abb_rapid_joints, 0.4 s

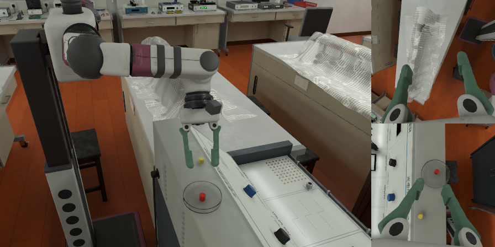R joints -8 103 90 -111 88 103, 301 -600 70, -10 -56 -83, -98 21 -3, 41. L joints 49 122 109 -47 102 -25, 253 293 337, 37 -9 -93, -80 -54 -26, 100. Torso joints 932. Camera 104 -1075 478, 27 81 -52, 95 -30 1
T_ROB_R: MoveAbsJ [-8.3,102.9,89.5,-110.9,87.6,102.9], vmax, fine, tool0;
T_ROB_R: g_MoveTo 40.7;
T_ROB_L: MoveAbsJ [49.3,122.2,109.4,-47.0,101.8,-25.1], vmax, fine, tool0;
T_ROB_L: g_MoveTo 100.0;
Set_torso [931.6];

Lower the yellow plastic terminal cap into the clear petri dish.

T_ROB_R: MoveAbsJ [-3.1,98.8,107.7,-122.5,94.6,106.0], vmax, fine, tool0;
T_ROB_R: g_MoveTo 47.6;
T_ROB_L: MoveAbsJ [49.6,121.9,109.3,-47.2,102.0,-25.0], vmax, fine, tool0;
